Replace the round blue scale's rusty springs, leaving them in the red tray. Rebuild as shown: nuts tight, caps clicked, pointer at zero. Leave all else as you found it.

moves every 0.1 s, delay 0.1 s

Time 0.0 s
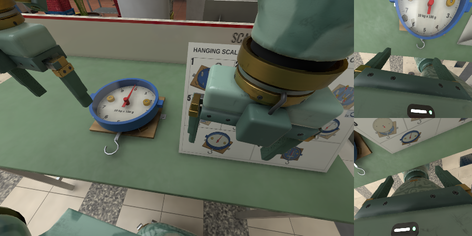C552 R520552275499600499596501473110e591513274 L439547301500600501596500473110e380488259 E515551

hold
R500498499 L500498499
R500494499e501489495 L500494499e500495498
R500489499e501480491 L500489498e503485495
R500484498501500500500e501475488 L500484498501500500500e505475491
R500480498e500472487 L499480498e507469490
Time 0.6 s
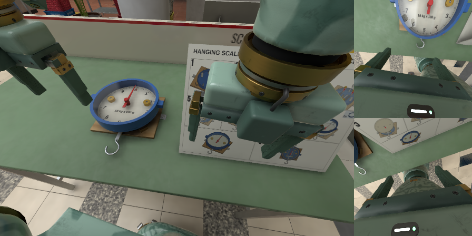C552 R520551276499600500596501473110e592508272 L440546302501600501596500473110e382485258 E515551

R500477498e500470486 L500476498e508467490
R500473499e499468486 L500473499e509466489
R500475499e499471487 L500476499e507470492
R500476499e499473488 L500477500e505472494
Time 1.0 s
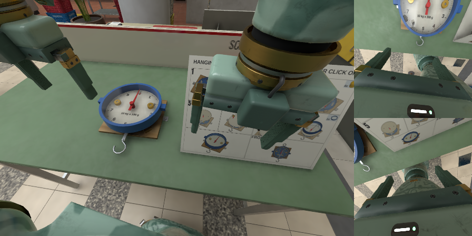C552 R522550281499600500596501473110e593505270 L441545307500600501596500473110e387480258 E515551

R500478499e499475489 L500478500e504473495
R500478500e498474490 L500477500e504473495
R500480500e498476491 L500480499e503475496
R500479500e498475491 L500479499e504475496
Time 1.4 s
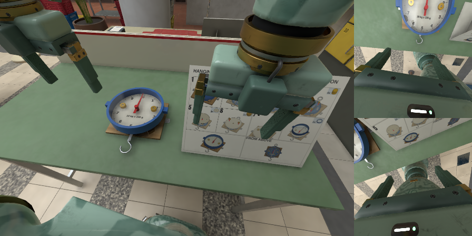C552 R523550284499600500596501473110e594505271 L442545311501600502596500473110e390480261 E515551

R500479499e498476491 L500479500e503476496
R500480499e498477492 L500480500e503477497
R500481500e498478492 L500481499e503477497
R500481500e498478493 L500481499e503477497
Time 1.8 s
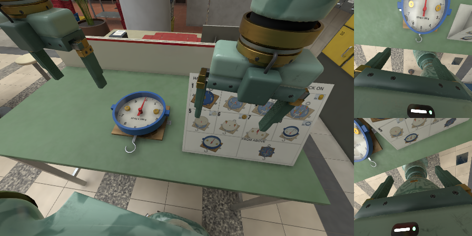C552 R524550288499600500596501473110e594503271 L443545315501600502596500473110e392478264 E515551

R500479499e498477492 L500479500e503477497
R500479499e498477493 L500479500e503478498
R500480500e498478493 L500480500e502478498
R500480500e498478494 L500480500e503478498
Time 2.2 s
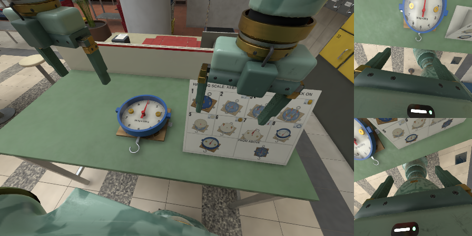C552 R525551292499600500596501473110e595501271 L444546319500600502596500473110e395476266 E515551

R500480500e498478494 L500481500e503478498
R500481500e498479494 L500481499e502478499
R500480500e498477494 L500479500e502477499
R500479500e498476494 L500478500e503476499
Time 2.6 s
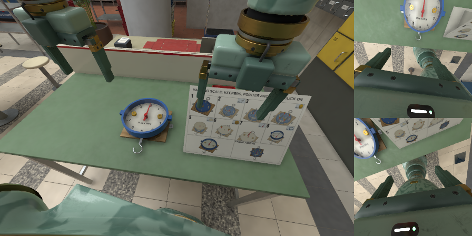C552 R526551295499600500596501473110e595502272 L445546322500600502596500473110e397476269 E515551

R500477500e498475493 L500477500e503476498
R501478500e498476494 L500479500e503477499
R501480500499500500500e498477495 L500480500e503478500
R500482500e498478496 L500482500499500500500e502478501
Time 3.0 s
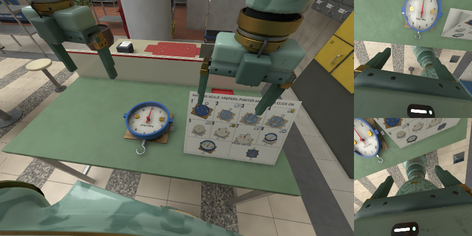C552 R527551299499600500596501473110e595501272 L446546325501600502596500473110e399476271 E515551

R500485500e499481497 L500486500e502480502
R500491500e499487498 L500491500e502487501
R500496500e500493498 Le501494500
hold
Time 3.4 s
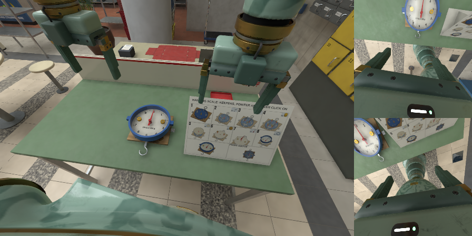C552 R527554301499600499596501473110e595502273 L446549327500600501596500473110e401476274 E515551

hold
hold
hold
L499498500
L495498501501498499500
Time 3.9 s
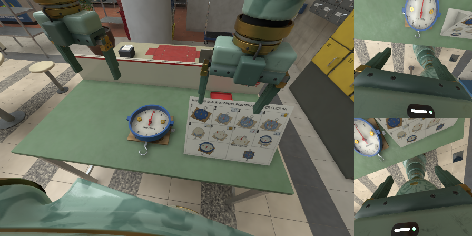C552 R527554301499600499596501473110e595501273 L446549327500600501596500473110e401476274 E515551

L488498501501495498500
L480498501501492496500
L473498501502489495500e474514486
L469500501502487494500e469520484
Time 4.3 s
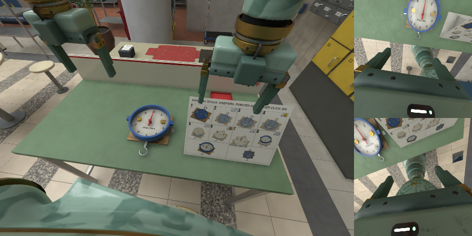C552 R527554301499600499596501473110e595501273 L442548328504600502598497479110e396478271 E515551

L466504500501485492500e466526483
L466510498500485491500e464533483
L469516497498485490500e464540485
L475523496497486489500e466547489
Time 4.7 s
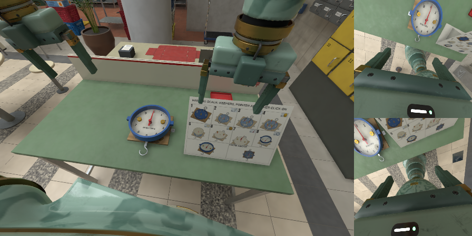C552 R527554301499600499596501473110e595501273 L428550328515599505599485500110e382489264 E515551

L483530496495488488500e469553494
L495535497494491487500e474558502
L508539499493494488500e481562512
L522540501492498490500e489562522
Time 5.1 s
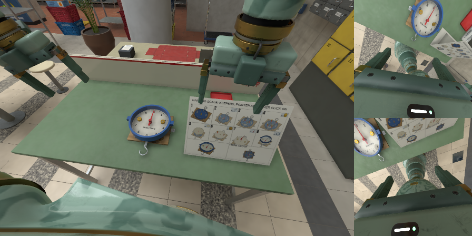C552 R527553301499600500596501473110e595501273 L420562327532595503593468518110e369511262 E515551

L535538502492503492500e498558532
L546533502493506494500e507553539
L553528502495509497500e515546545
L556521501497512500500e524535549
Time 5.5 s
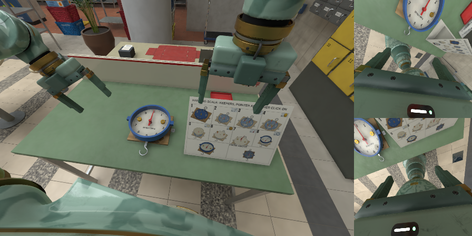C552 R527553301499600500596501473110e595501273 L436580328544589489589458520110e369540279 E515551

L557514500499514504500e530519552
L554511499501514507500e534509550
L549506499504513509500e538500547
L543503498507513511500e539492542
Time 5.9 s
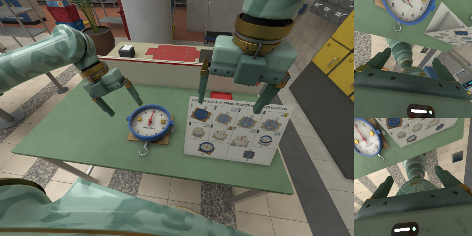C552 R527553301499600499596500473110e595501273 L457586328537591481593464504110e380546296 E515551

L536501498508512512500e537486536
L529499499509511512500e536482530
L523498501510509512500e533480524
L517497502510507510500e529481518
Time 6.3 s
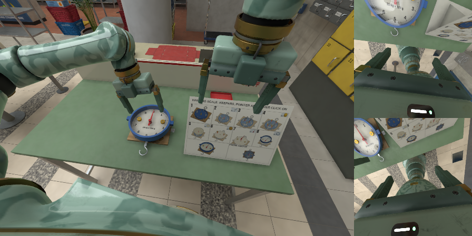C552 R527553301499600499596500473110e595501273 L473587328517598486597481484110e396541311 E515551

L512497502508506509500e522483513
L508497502507504507500e518484509
L505498502505503505500e511487505
L503499501503502503500
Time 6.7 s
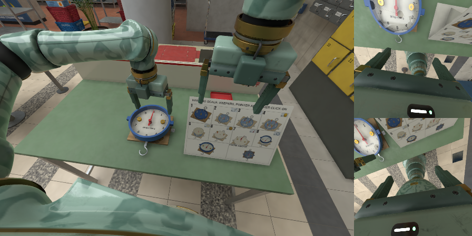C552 R527553301499600499596501473110e595501273 L479586329502600497597497475110e406533318 E515551

hold
hold
hold
hold
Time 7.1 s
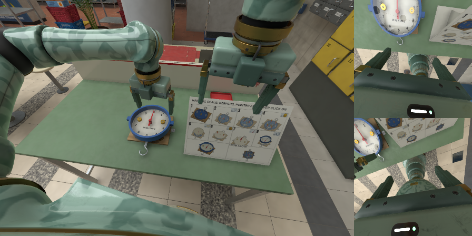C552 R527554301499600499596501473110e595501273 L480586329500600500596500473110e409532318 E515551

R499499499500501501500
R497500498499502502500
R494501496498503505500e503502499
R491500494497505507500e504502498
R488499492495507510500e505503498
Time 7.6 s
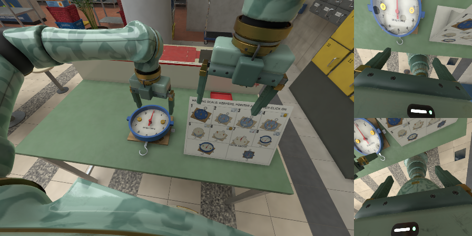C552 R526554300496600498596504471110e595502273 L480586329500600500596500473110e408532318 E515551

R484499491494509512500e507504498
R481498490492512514500e508505498
R477495488490515517500e510507497
R474491487487517519500e511507496
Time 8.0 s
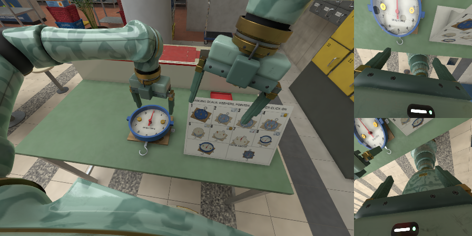C552 R520554297479597491589516457110e598503272 L480586329500600500596500473110e408532318 E515551

R472486487484520521500e512509496
R470479489481523523500e513509495
R469473491477526525500e514510494
R471467496473529525500e516511493
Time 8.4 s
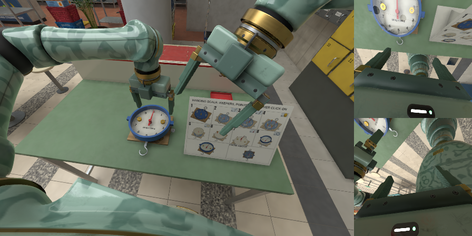C552 R508548292448583482566526430110e602506270 L480586329500600500596500473110e408531318 E515551

R474461502468531526500e515511493
R478456510464532527500e517513492
R485452519460534528500e517514491
R494452528455535528500e517514490
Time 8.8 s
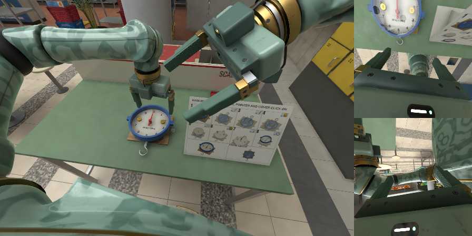C552 R497532293414549484521504402110e608510267 L480586329500600500596500473110e408532318 E515551

R504455538451535529500e517516490
R515461548448535530500e516516490
R526471555446535531500
R537484559444535531500
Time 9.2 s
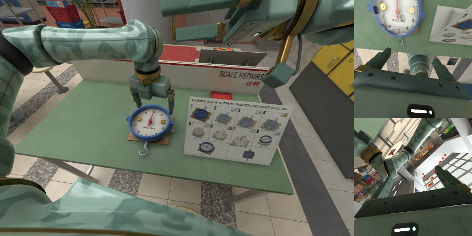C552 R498514309401508513485439422110e614515263 L480586329500600500596500473110e408532318 E515551

R547500559442534532500
R555516555443534532500
R560531547443535531500
R562545536445535530500
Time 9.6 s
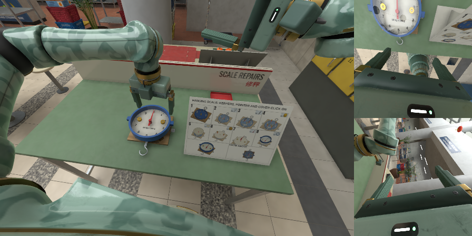C552 R517513333420496560505400500110e620521258 L480586329500600500596500473110e408532318 E515551

R563557523446535529500e511514486
R561565509448535527500e510514485
R558569495450536524500e510510486 Le500499500
R552568481454535521500e508508487
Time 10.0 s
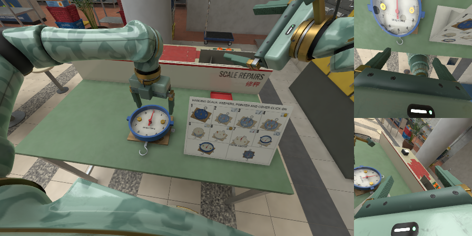C552 R543535343454528584558437552110e625526251 L480586329500600500596500473110e408532318 E515551

R547565469457534517500e508508486 Le499500500
R542560460459532514500e507507487
R536553454462530510500e506505488
R530545450465527507500e505504489
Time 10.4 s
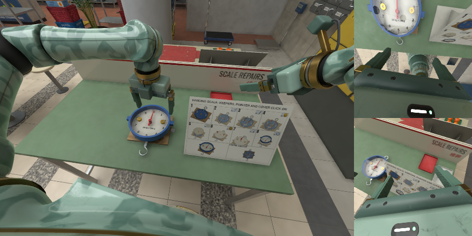C552 R563562332479569570592489538110e629529245 L480586329500600500596500473110e408531318 E515551

R525537449468524504500e504504491
R522531449471522502500e505506490
R519523453474519501500e503503492
R516517457478516500500e502503493
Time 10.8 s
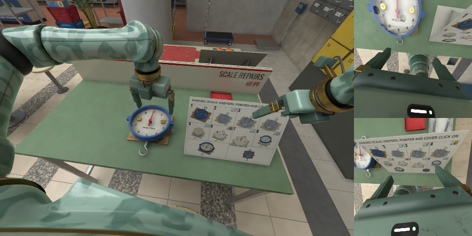C552 R574579311492592537600507502110e631532240 L480586329500600500596500473110e408531318 E515551

R513513462481513499500e501503495
R511509467484511498500e501503496
R508506473487509498500e502502495
R506504478489506498500e502501496
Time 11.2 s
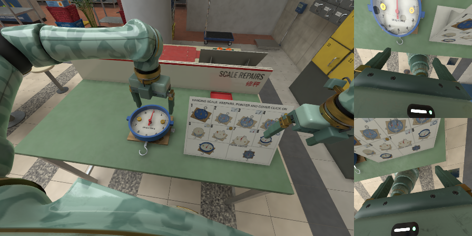C552 R580584295498599512598505480110e632533236 L480585329500600500596500473110e408531318 E515551

R505502484492504499500e501499497
R503502490495503499500e500502500
Re500502501
hold
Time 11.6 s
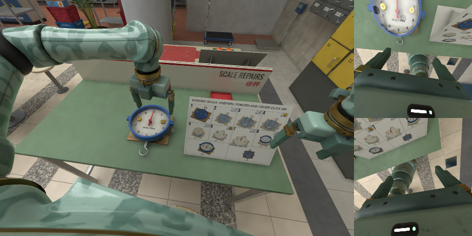C552 R582586288500600501596500473110e633534235 L480586329500600500596500473110e408531318 E515551

hold
hold
hold
B500501500
B500506499
